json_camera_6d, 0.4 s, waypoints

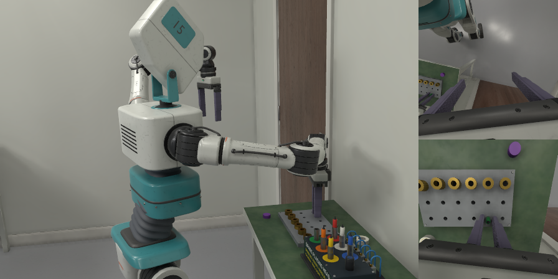R 387 262 1505, 5 97 23, 5 -23 97, 22. L 5 -99 1757, 5 97 23, -45 -18 87, 128. Base. Camera 652, -5 -97 -23
{"right": {"position": [0.387, 0.262, 1.505], "rotation": [-0.997, 0.038, 0.063, 0.052, -0.234, 0.971], "gripper": 0.022}, "left": {"position": [0.005, -0.099, 1.757], "rotation": [-0.889, 0.152, -0.432, -0.455, -0.181, 0.872], "gripper": 0.128}, "base": [0.000, 0.000, 0.000]}

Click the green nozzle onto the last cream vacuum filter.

{"right": {"position": [0.387, 0.262, 1.505], "rotation": [-0.997, 0.038, 0.063, 0.052, -0.234, 0.971], "gripper": 0.000}, "left": {"position": [0.005, -0.099, 1.757], "rotation": [-0.889, 0.152, -0.432, -0.455, -0.181, 0.872], "gripper": 0.128}, "base": [0.000, 0.000, 0.000]}
